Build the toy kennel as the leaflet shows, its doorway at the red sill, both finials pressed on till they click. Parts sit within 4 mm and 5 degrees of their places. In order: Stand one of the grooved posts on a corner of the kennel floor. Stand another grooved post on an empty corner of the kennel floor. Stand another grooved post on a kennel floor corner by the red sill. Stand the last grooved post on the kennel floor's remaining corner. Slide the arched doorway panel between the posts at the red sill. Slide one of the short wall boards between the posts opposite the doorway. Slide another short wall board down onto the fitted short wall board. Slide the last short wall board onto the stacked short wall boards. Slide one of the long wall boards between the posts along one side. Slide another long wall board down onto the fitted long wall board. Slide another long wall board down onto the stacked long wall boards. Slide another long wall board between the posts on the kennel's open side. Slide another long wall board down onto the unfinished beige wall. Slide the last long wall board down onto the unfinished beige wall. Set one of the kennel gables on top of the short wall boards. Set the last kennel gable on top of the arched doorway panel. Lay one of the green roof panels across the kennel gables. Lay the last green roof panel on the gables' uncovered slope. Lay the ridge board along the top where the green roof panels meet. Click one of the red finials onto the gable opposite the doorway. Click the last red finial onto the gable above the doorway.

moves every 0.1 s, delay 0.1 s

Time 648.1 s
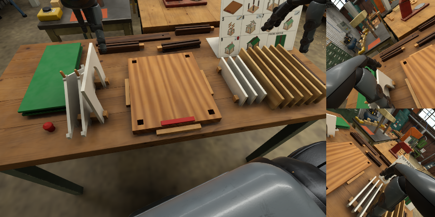C554 R582558352500600500462500592096t517487622i529606624m506607625r482607621e618572272 L454562359500600500538500408096t517513622i529394623m506393625r482393621e400529274 E477554

hold
E510498
E535492
E564485
E582481
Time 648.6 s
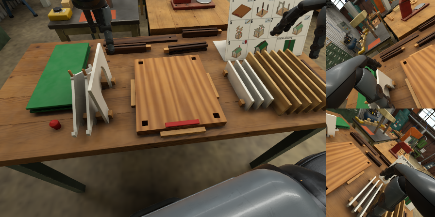C552 R595558342500600500473500596096t517487622i529606624m506607625r482607621e622573258 L469562363500600500527500404096t517513622i529394623m506393625r482393621e405529285 E484552

E578482
E553487
hold
hold
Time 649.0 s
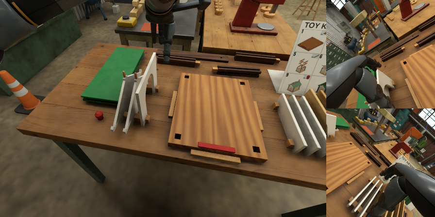C548 R621559312500600500499500600096t517487622i529606624m506607625r482607621e624574224 L505564365500600500501500400096t517513622i529394623m506393625r482393621e423530307 E499549

hold
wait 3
E498500
E481500
E452500
